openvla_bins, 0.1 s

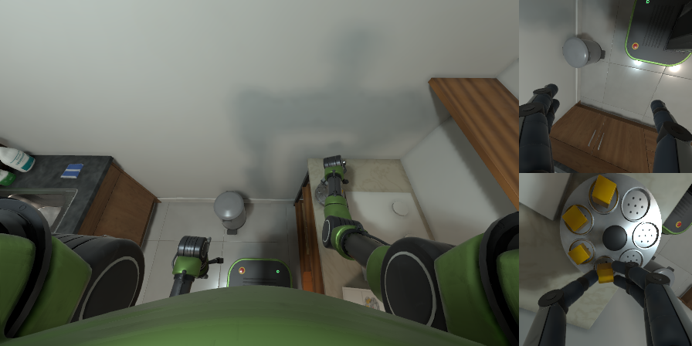R 380 52 1032, -2 55 83, -83 46 -33, 17, tips 0 -17 145, 12 16 147, -12 17 147. L -228 362 794, -8 23 97, 4 97 -23, 126, tips 0 75 145, 12 -74 147, -12 -74 147. Base. Camera 1821, 0 -50 -87

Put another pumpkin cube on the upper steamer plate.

128 128 129 128 128 128 5 128 128 128 128 128 128 128 128 128 128 128 128 128 128 128 255 128 128 128 128 128 128 128 128 128 128 128 128
